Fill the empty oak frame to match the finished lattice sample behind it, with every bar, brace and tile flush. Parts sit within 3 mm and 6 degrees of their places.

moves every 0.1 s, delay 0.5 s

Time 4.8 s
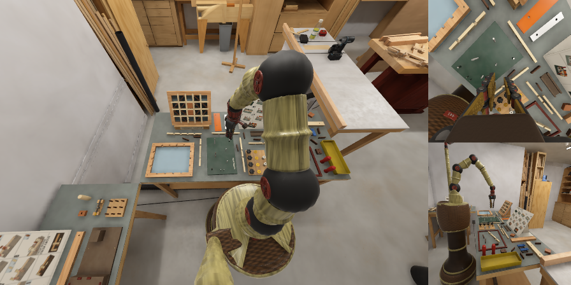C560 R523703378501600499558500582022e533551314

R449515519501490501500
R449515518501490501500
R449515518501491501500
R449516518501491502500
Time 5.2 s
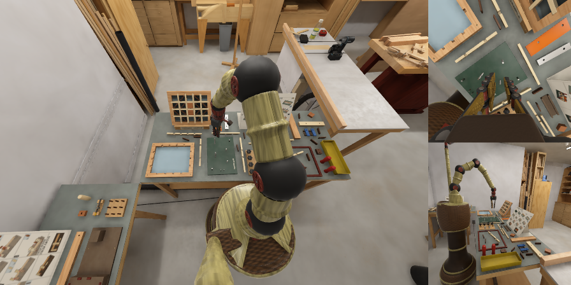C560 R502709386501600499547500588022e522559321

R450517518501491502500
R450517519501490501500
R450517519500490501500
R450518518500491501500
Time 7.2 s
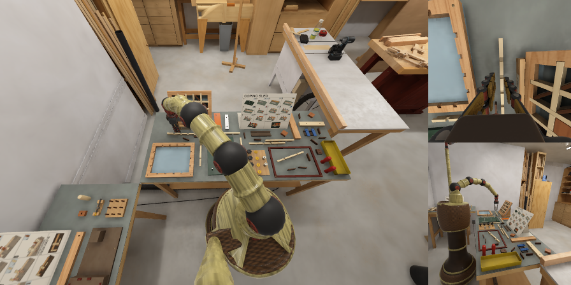C560 R429737413500600500502500600022e482611340

R503496498
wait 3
R501498499
hold
R504500499
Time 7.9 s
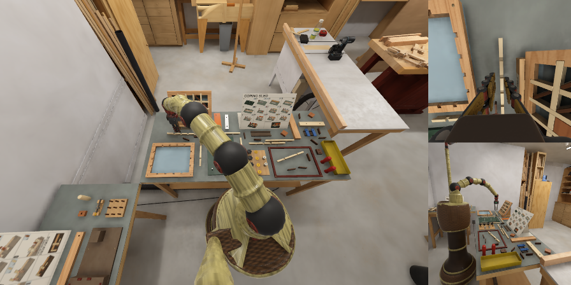C560 R430737413500600500502500600021e483610339

R516508501
R526518503500501500500
R527525503
R519526501
R509522500
R502516499
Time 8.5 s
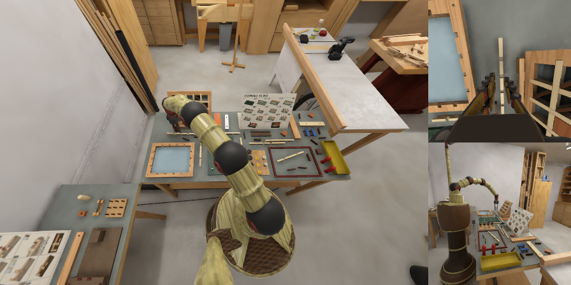C560 R432738413500600500502500600022e484610340

R501510499
R501506498
R502502499
hold
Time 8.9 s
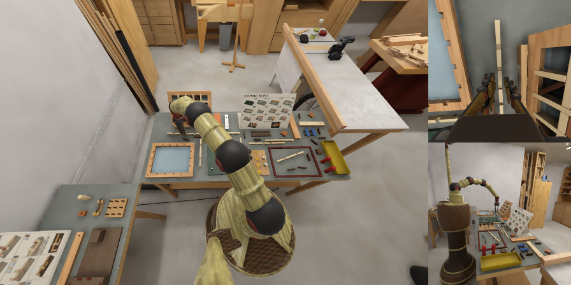C560 R439748414500600500503500600021e486615343

hold
hold
R501498498500500500479
hold
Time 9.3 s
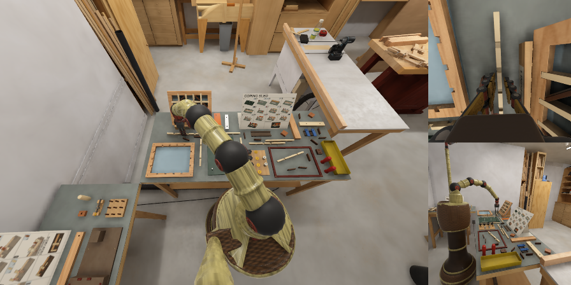C560 R439752414500600500503500600021e486618343

hold
hold
hold
hold
hold
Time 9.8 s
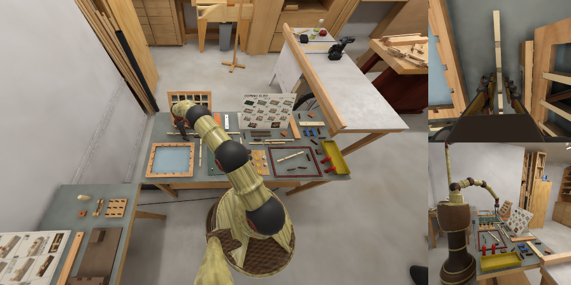C560 R439753414500600500503500600021e485618343

hold
R501496499
R501488499
R501478499
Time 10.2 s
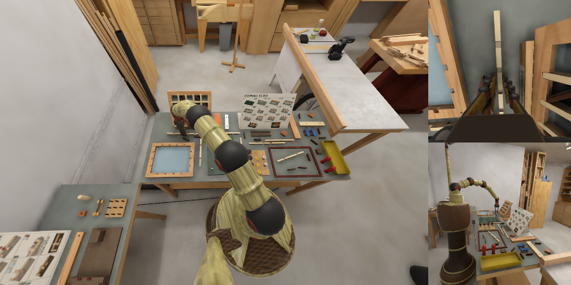C560 R439753414500600500503500600012e485618343

R501466497
R499459491
R494458478499499499500
R489463465497499499500
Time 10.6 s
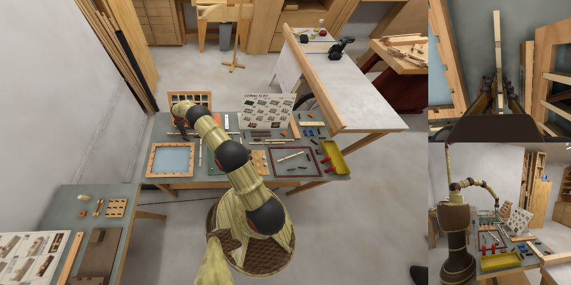C560 R439752414500600500503500600011e486617343

R486469456496500499500
R485474453496500499500
R485479451496499499500
R485485450496499499500
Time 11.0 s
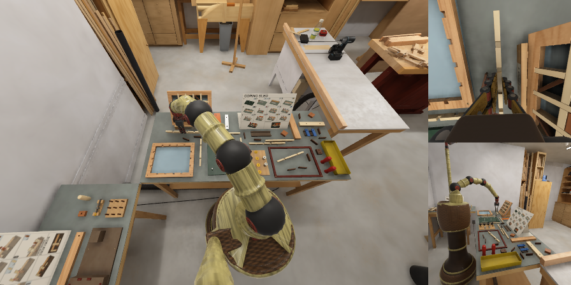C560 R439739412500600500503500600011e486605339

R485498449496499499500
R484509450496499499500
R484517451496499499500
R486519455497500499500
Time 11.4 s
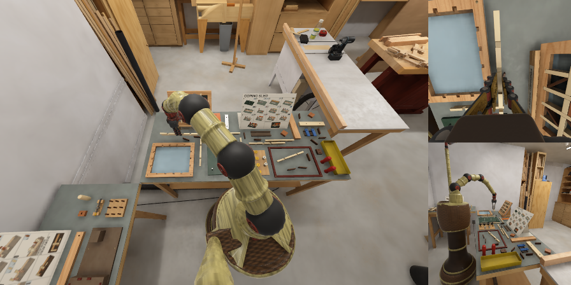C560 R432728395501600497502503600011e483592330

R489517461497500500500
R491512469
R495508476498500500500
R497505484
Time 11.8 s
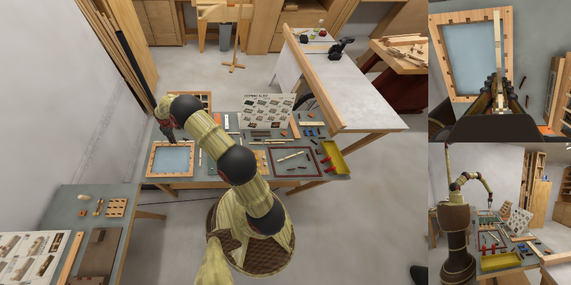C560 R425728376503600492501508600011e477589323

R498504492
R500503497
hold
R501499500500500501500
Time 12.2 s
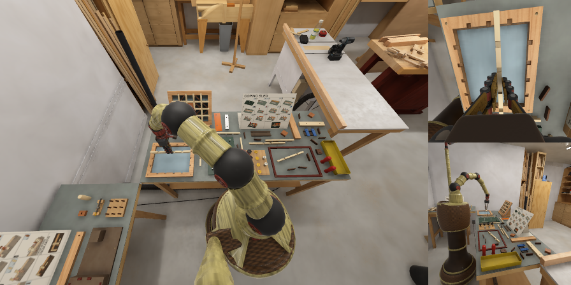C560 R421735361504599489501511599011e473591319

R501498499
hold
hold
R503500497
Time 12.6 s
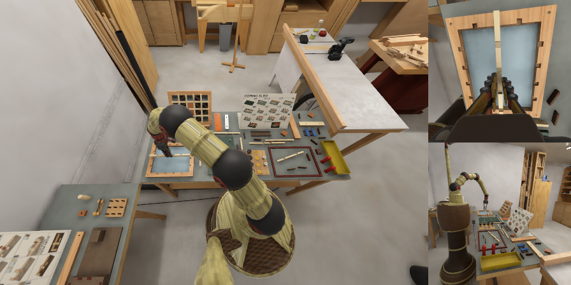C560 R420738358504599488501512599011e472592318

R504504495499499500500
R505506494
R505506494
R504503496
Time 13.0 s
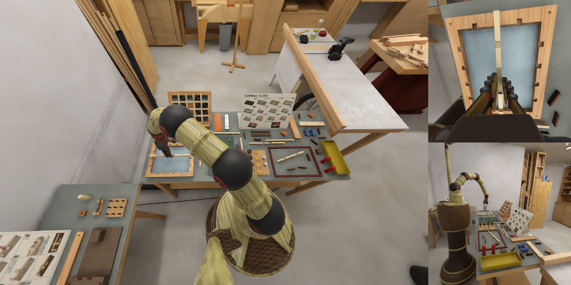C560 R420738358503599488501512599011e472592318

hold
hold
R501503499500499499500
R501508499
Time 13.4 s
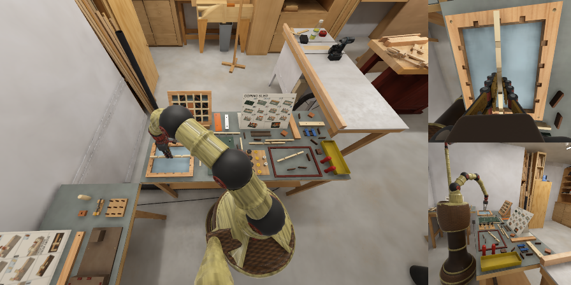C560 R421740357504599487500513599011e472593318

R499508499
R498503499500500501500
R500501499500501503500
R502502499501501504500
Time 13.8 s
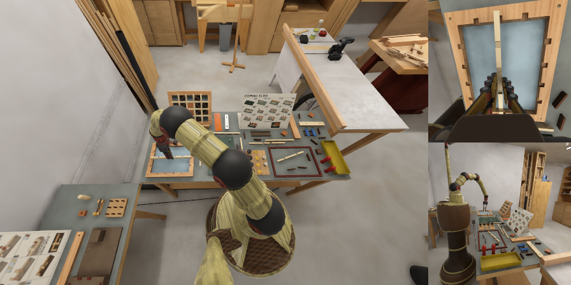C560 R421742356505599487499513599011e472594319

R502503500
R502505499500500501500
R502505499
R502503499
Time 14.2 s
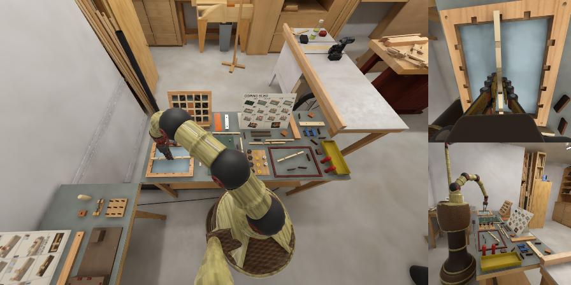C560 R421745356503599487499513599011e471596319

R501500500
R502498501
R501498502
R501499503
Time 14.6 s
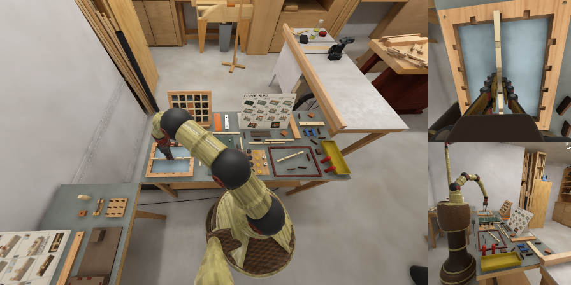C560 R421747356501599487499513599011e471597320

R501500501502500500500
R501501499505500501500
R501502498508500501500
R501502497509500500500
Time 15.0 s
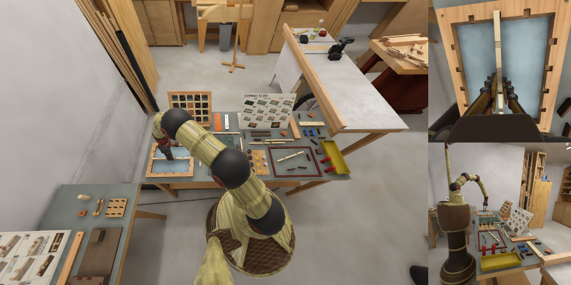C560 R421748357501599487499513599011e471598320

R501502497507500500500
R500501497
R501499498501500500500
hold
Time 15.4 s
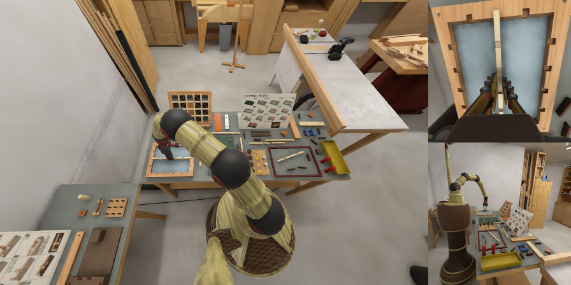C560 R421749357500600494499506600011e471597319

hold
hold
hold
R501498498500500500510
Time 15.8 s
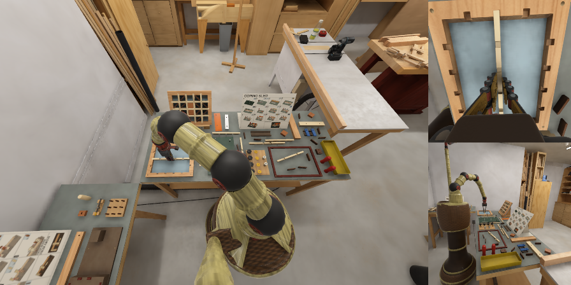C560 R421750356501600499499501600011e470596316

R501498498500500500507
hold
hold
hold
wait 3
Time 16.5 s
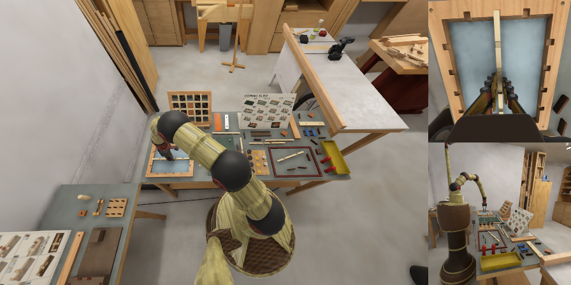C560 R421750356501600500499500600015e470596316

hold
hold
R501489499
R504480499500501500503
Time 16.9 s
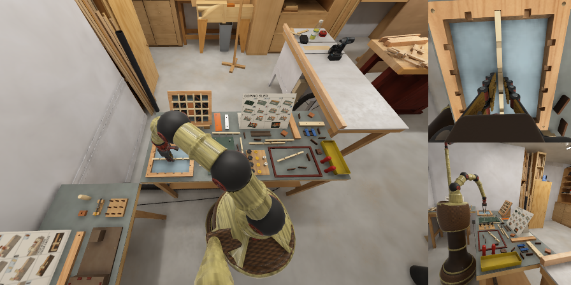C560 R421750356501600499499501600018e470596316

R515471500500504501500
R530470500500509500500
R543471502500514500500
R552475502500517500500
R556478502499519500500
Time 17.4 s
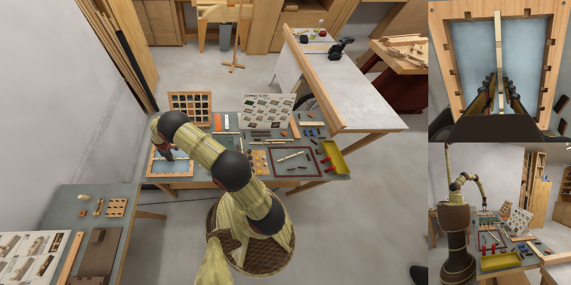C560 R421748356501600499499501600018e471593315

R557479502499519499500
R556479502500519499500
R557481501500519499500
R558484502500519499500
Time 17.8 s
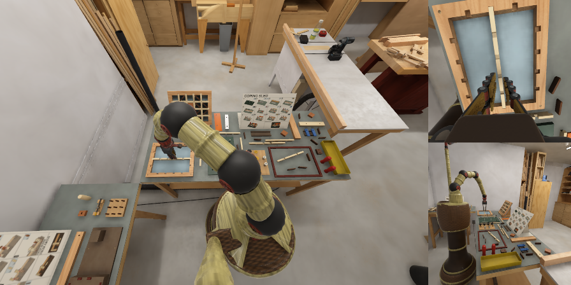C560 R436736357500600500517500599021e481581315

R559489502500520499500
R560494502500520499500
R560497503500520499500
R560499502499520499500
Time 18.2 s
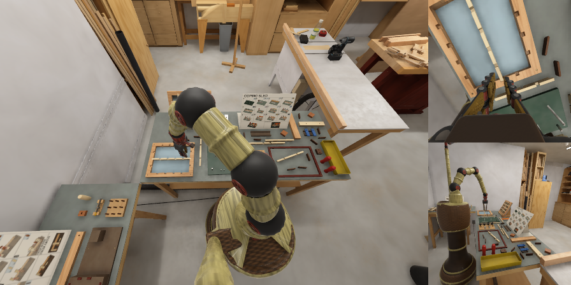C560 R458728357499600500542501591021e494570314

R560499503500520499500
R560499502500520499500
R561499502500520499500
R561499502500520499500
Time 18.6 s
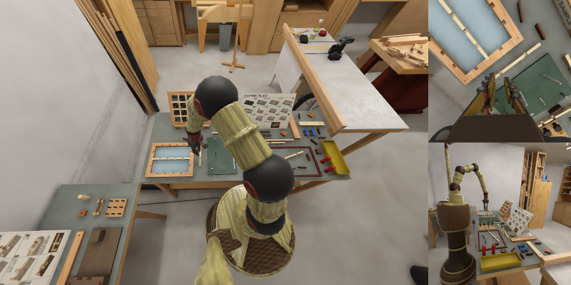C560 R478726358499600500563501578021e507564316

R561499503500520499500
R560499502500520499500
R560499502500520499500
R560498502500520498500
